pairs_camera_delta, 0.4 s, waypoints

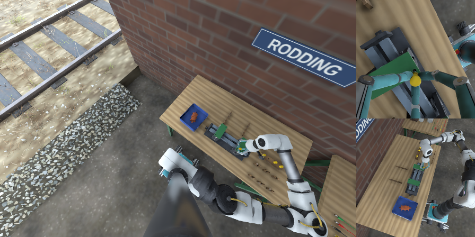R 474 234 909, -3 37 93, -99 -14 2, 9, tips 0 -12 200, 8 6 200, -9 5 199. Base. Camera 1118, -1 -36 -93

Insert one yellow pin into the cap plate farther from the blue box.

position x=+0 y=+3 z=+7 rotation rx=+0.0 ry=-0.1 rz=+0.0 grip=-9 thumb thumb_x=+0 thumb_y=+11 thumb_z=-4 index index_x=-13 index_y=-9 index_z=-6 middle middle_x=+12 middle_y=-8 middle_z=-5 | base forward=+0 left=+0 turn_left=+0.0
